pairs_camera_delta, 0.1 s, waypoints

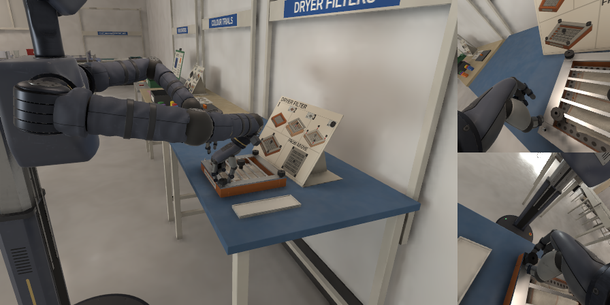R -19 98 1057, 0 93 36, -98 7 -19, 12, tips 15 28 123, 15 66 125, 7 45 63, -10 43 56, -22 42 51. L -71 -17 1282, 8 94 32, -36 33 -87, 25, tips 15 -19 124, 15 -74 125, 6 -44 74, -10 -40 66, -21 -39 59. Base. Camera 1388, 0 -93 -36

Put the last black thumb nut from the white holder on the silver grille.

R: position x=+0 y=+0 z=+0 rotation rx=+0.0 ry=+0.0 rz=-0.1 grip=-12 thumb thumb_x=+2 thumb_y=+24 thumb_z=-9 index index_x=+4 index_y=-25 index_z=-10 middle middle_x=+0 middle_y=-1 middle_z=+1 ring ring_x=+0 ring_y=+0 ring_z=+0 little little_x=+0 little_y=+0 little_z=+0 | L: position x=+3 y=+1 z=-13 rotation rx=-8.4 ry=+9.6 rz=-17.0 grip=+3 thumb thumb_x=+0 thumb_y=+2 thumb_z=+0 index index_x=+0 index_y=-1 index_z=+0 middle middle_x=+0 middle_y=+1 middle_z=-1 ring ring_x=+0 ring_y=+0 ring_z=+0 little little_x=+1 little_y=+1 little_z=+0 | base forward=-1 left=+0 turn_left=+0.0
